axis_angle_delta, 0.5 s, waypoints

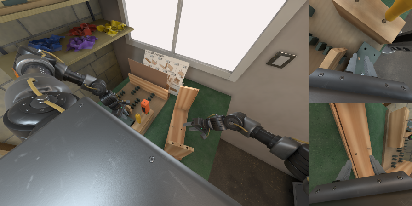R 461 -1 79, -17 60 -78, -23 75 62, 54. L 286 407 89, 11 -28 -95, -92 -40 1, 22. Base. Head 34 55. Camera 111 41 762, 47 32 -82, 56 -83 0

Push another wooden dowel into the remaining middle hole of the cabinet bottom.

right position: -4.3 -2.7 0.0
left position: -0.3 0.6 -2.4; rotation: -0.30 -0.58 0.76 1.0
base: 0.0 0.0 0.0
